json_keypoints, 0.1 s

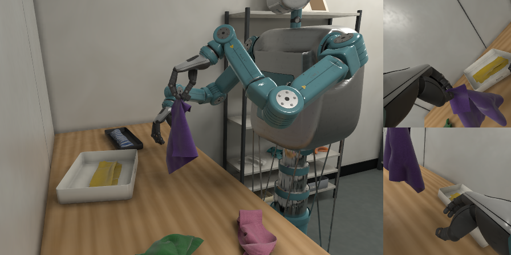R 500 -184 143, -11 40 -91, 97 26 0, 40, tips 15 19 124, 21 74 125, 4 75 125. L 518 39 362, 20 -4 -98, -96 17 -21, 1, tips 15 -41 123, 21 -57 124, 4 -56 124. Base. Camera 839 913 532, -36 -89 -29, -92 38 -2
{"right": {"points": [512.4, -232.0, 251.6, 470.5, -191.2, 142.6, 528.6, -175.9, 142.5], "thumb": [14.8, 19.4, 124.3], "index": [21.1, 74.4, 125.3], "middle": [3.8, 74.7, 125.1]}, "left": {"points": [493.6, 43.1, 479.6, 508.3, 40.5, 360.1, 528.0, 37.1, 364.3], "thumb": [15.0, -41.2, 122.6], "index": [20.6, -57.2, 124.5], "middle": [4.1, -56.3, 124.1]}, "base": [0.0, 0.0, 0.000]}

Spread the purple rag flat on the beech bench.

{"right": {"points": [512.6, -232.1, 251.4, 470.4, -191.4, 142.4, 528.9, -175.9, 142.3], "thumb": [15.0, 19.9, 124.3], "index": [21.0, 74.5, 125.3], "middle": [3.8, 74.7, 125.0]}, "left": {"points": [493.5, 42.9, 479.9, 508.4, 40.2, 360.4, 527.7, 36.8, 364.6], "thumb": [17.7, -61.6, 113.4], "index": [19.7, -43.0, 118.3], "middle": [4.7, -50.5, 121.6]}, "base": [0.2, -0.2, 0.000]}
